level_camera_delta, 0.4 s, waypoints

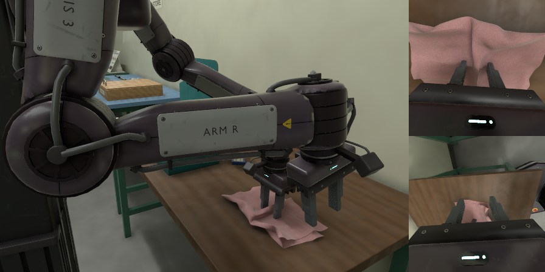R 215 294 432, 21 97 12, -86 24 -44, 50. L 178 432 641, 0 100 0, -48 0 88, 40. Base. Camera 446, 0 33 94, 100 0 0

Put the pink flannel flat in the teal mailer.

R500500500 L499501500500500500488
